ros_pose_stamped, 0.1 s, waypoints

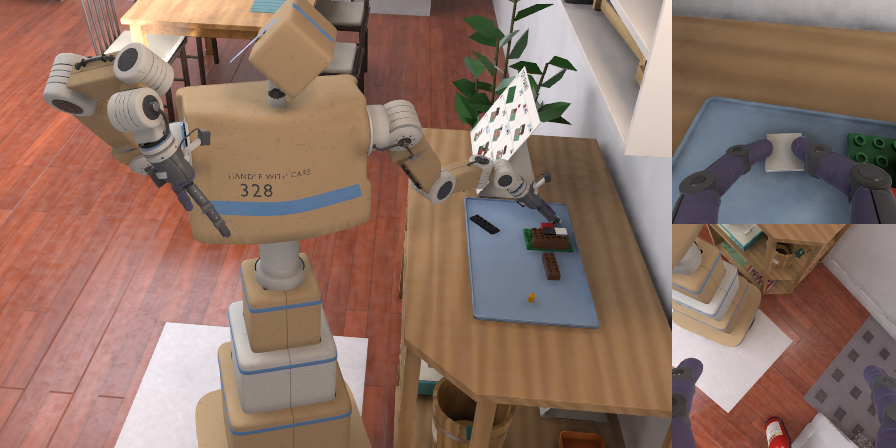R 370 -193 1286, 2 40 -92, 91 36 18, 126, tips 0 -74 146, 0 74 147. L -144 845 808, 9 76 -65, 99 -11 0, 14, tips 0 14 146, 0 -17 147. Base. Camera 1528 -253 2058, -80 21 -57, 24 97 2
right_pose: {position: {x: 0.3697, y: -0.1930, z: 1.2864}, orientation: {x: -0.537, y: -0.819, z: -0.177, w: 0.101}}
right_gripper: {position: 0.1261}
right_thumb: {thumb_x: 0.0000, thumb_y: -0.0744, thumb_z: 0.1461}
right_index: {index_x: 0.0000, index_y: 0.0736, index_z: 0.1467}
left_pose: {position: {x: -0.1437, y: 0.8446, z: 0.8077}, orientation: {x: -0.676, y: -0.605, z: -0.314, w: 0.279}}
left_gripper: {position: 0.0142}
left_thumb: {thumb_x: 0.0000, thumb_y: 0.0141, thumb_z: 0.1460}
left_index: {index_x: 0.0000, index_y: -0.0167, index_z: 0.1468}
base: {forward: 0.0000, left: 0.0000, turn_left: 0.000}

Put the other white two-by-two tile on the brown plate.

right_pose: {position: {x: 0.3698, y: -0.1939, z: 1.2864}, orientation: {x: -0.537, y: -0.819, z: -0.176, w: 0.102}}
left_pose: {position: {x: -0.1316, y: 0.8293, z: 0.8292}, orientation: {x: -0.679, y: -0.605, z: -0.310, w: 0.277}}
left_gripper: {position: 0.0000}
left_thumb: {thumb_x: 0.0000, thumb_y: 0.0016, thumb_z: 0.1405}
left_index: {index_x: 0.0000, index_y: 0.0023, index_z: 0.1388}
base: {forward: 0.0005, left: 0.0006, turn_left: 0.001}
